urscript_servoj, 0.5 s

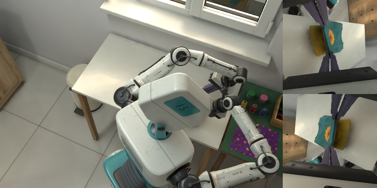R joints 98 22 -94 101 122 -63 36, 350 80 137, -28 50 -82, 50 -65 -57, 3. L joints 113 3 -127 63 127 -107 -100, 456 154 138, -37 43 -82, -45 70 56, 6. Torso joints 275. Base. Camera -269 -416 1541, 27 45 -85, 84 -54 -1
servoj([1.7054, 0.3835, -1.6346, 1.7589, 2.1256, -1.0928, 0.6236]) # right
rq_move(248) # right
servoj([1.9751, 0.0523, -2.2213, 1.1030, 2.2147, -1.8625, -1.7417]) # left
rq_move(243) # left
set_torso([0.275])
set_base([0.000, 0.000, 0.0000])

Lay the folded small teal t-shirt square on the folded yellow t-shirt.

servoj([1.6232, 0.4285, -1.6693, 1.7421, 2.0989, -1.0686, 0.5222]) # right
rq_move(249) # right
servoj([1.8683, -0.0477, -2.2663, 0.9522, 2.2022, -1.8516, -1.7761]) # left
rq_move(245) # left
set_torso([0.274])
set_base([0.000, 0.000, -0.0002])
